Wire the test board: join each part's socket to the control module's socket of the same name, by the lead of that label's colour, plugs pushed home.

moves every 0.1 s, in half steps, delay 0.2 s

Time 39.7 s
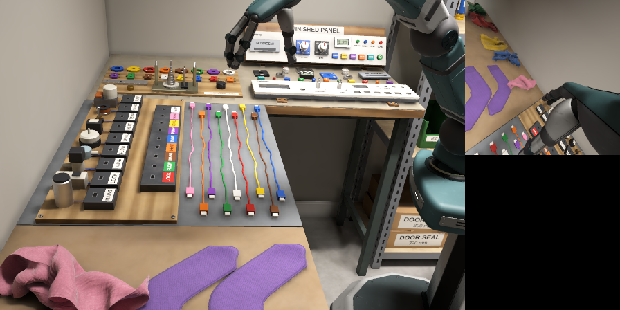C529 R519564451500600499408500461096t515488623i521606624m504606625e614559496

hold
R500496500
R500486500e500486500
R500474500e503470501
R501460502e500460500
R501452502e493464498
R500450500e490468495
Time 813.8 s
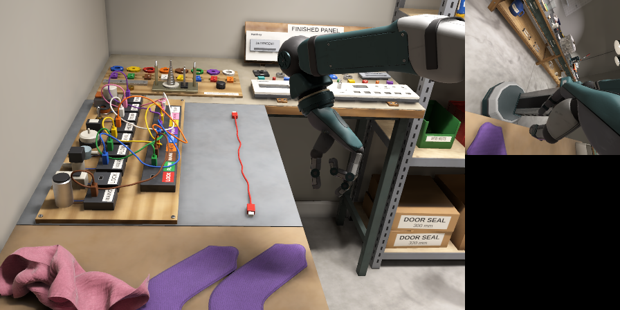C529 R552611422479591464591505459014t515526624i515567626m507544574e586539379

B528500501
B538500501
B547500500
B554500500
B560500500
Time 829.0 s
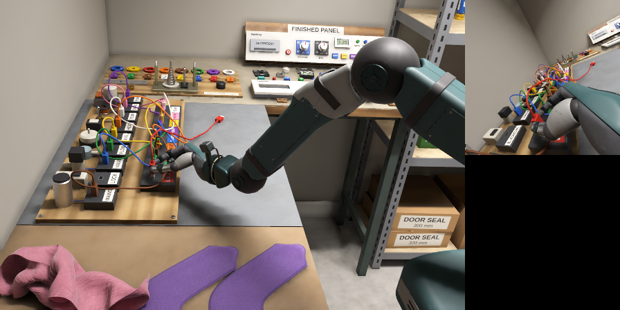C529 R466637474406533497497498600006t515532624i515560626m507545564e561554413

R500504500
R500504500501500497500
R500504500
R500504500499500498500t500508498i501491497
Rt500510498i502490497
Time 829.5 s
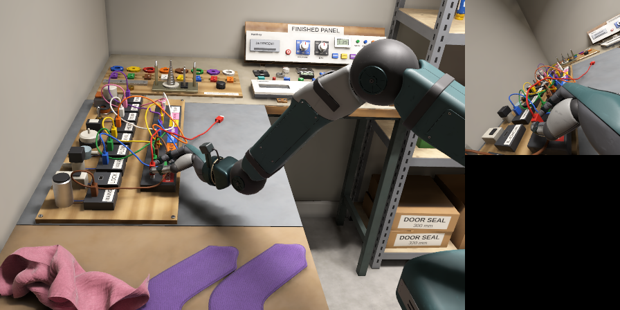C529 R466637474406534497497498600006t516532624i515560626m507545564e561555413

Rt500511497i502489496
Rt500513497i502487496m500500499
Rt501514496i502486495
R500504500t501517495i503483494
R500506500t501518494i503482493
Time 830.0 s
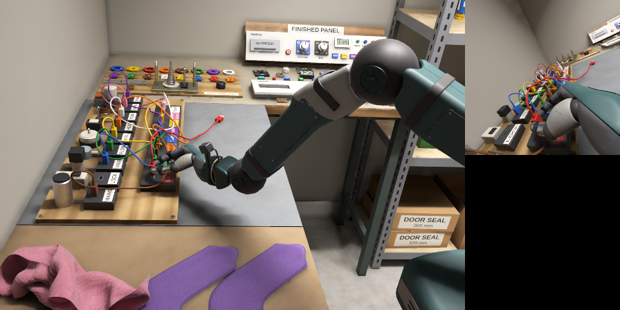C529 R466638474406534497497499600006t516532624i516559626m507545564e561555413

R500506500
R500508500
R499510498
R500512500
hold
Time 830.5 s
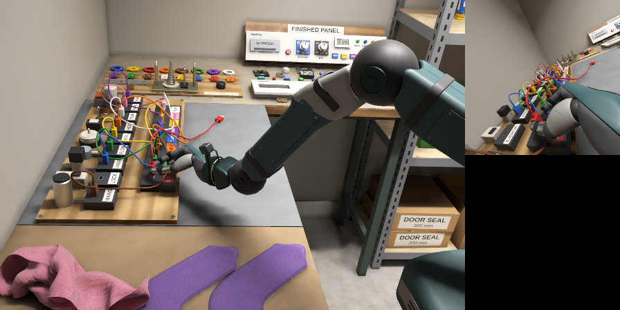C529 R466638474406534497496498600005t517532624i516559626m507545563e561555413

R500510500
R499510498
hold
R499510498
hold
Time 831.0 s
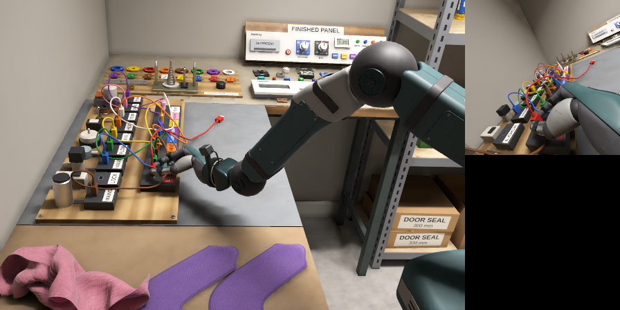C529 R466639474406534497497498600005t517532624i516559626m507545563e561556414

hold
R500504500
R501498502t499512496i502488496m499500502
Rt498502499i500499499m499499504
R502500499t498496500i499506500m500497508
Rt498495500i499507500m500499508
R500498500t499495500i500507500m500500506
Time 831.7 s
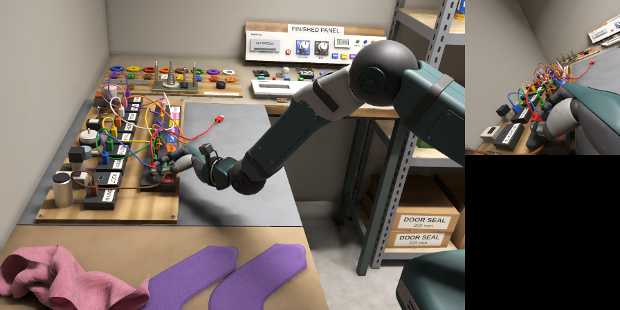C529 R466638474406534497497499600006t517532624i516560626m506545565e561555414

R498490501i500503500m500501503
R497482499t500499500m500500502
R497478499
R497478499
R497486499t500501500
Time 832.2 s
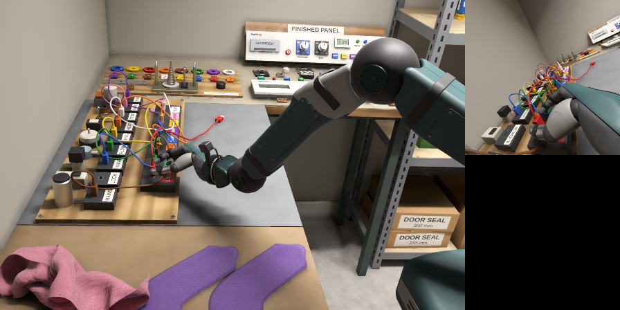C529 R465636474406534497496499600014t515526624i515567626m506543574e562553413

hold
hold
hold
R500498500t500505500i500494500
hold
Rt500505500i500494500
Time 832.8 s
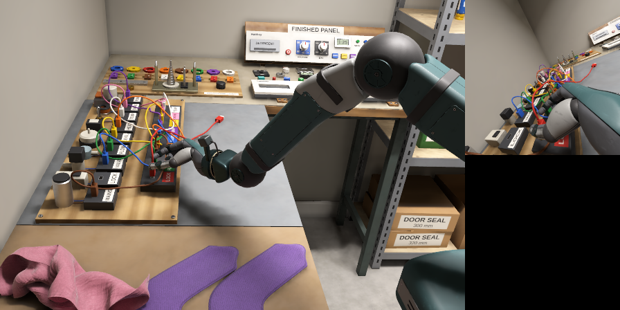C529 R465634474406534497496499600013t515527624i515567626m506543574e562552412

Rt500504500i501494500
Rt500504500i501495500
Rt500504500
Rt500502499i500496499
Rt500507498i501491497m500500498
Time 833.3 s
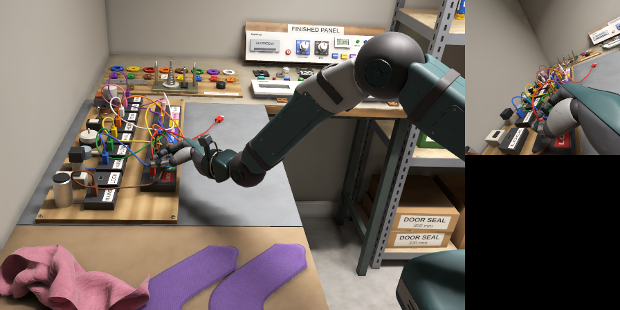C529 R465634474406534497496499600001t515534624i516558626m506543574e562552412

Rt500502499i500497499m500501500
R500500500t500507498i501493498m500500498
Rt501509497i502491497m500500497
Rt500505499i501495499
R500502500m500500497
R501504497500500500500t500504499i500497499m500500497
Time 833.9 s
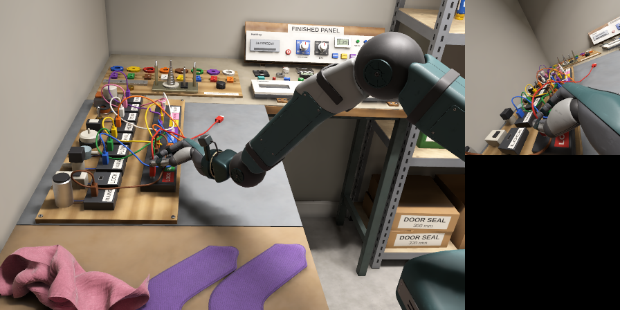C529 R465634474406534497496499600000t516538624i517553625m506543572e562552412

R501508497m500500497
R499514498t499503499i500498499m500501498
R500520500
R500526500
R500526500m500500501
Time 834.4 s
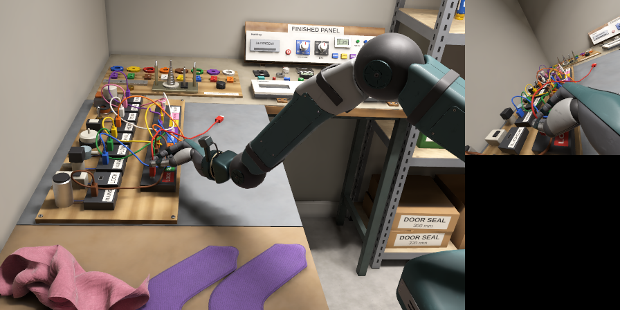C529 R465635473406534497496499600000t517537624i516554625m507544567e562553413

R501528497
R499524498t498505499i501495499
R501528497t498506498i501494498m500500499
R499528498m500500498
Rt497504499i500495498
